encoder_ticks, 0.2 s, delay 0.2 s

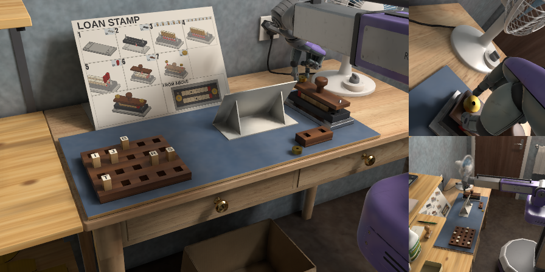R joints 5 84 219 -36 -74 78, 785 -158 98, -1 0 -100, 26 -97 -1, 12, tips 16 24 122, 16 69 123, 7 33 71, -8 29 66, -17 31 57. Torso joints 635. Base. Camera -188 558 566, 80 -33 -50, -38 -93 1
2100,3002,219,1638,1208,2932,12,16,24,122,16,69,123,7,33,71,-8,29,66,-17,31,57,635,0,0,2048

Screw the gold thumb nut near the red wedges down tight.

2176,2996,163,1920,1508,2262,16,16,22,122,16,72,123,7,34,81,-8,31,73,-17,32,68,635,0,0,2048
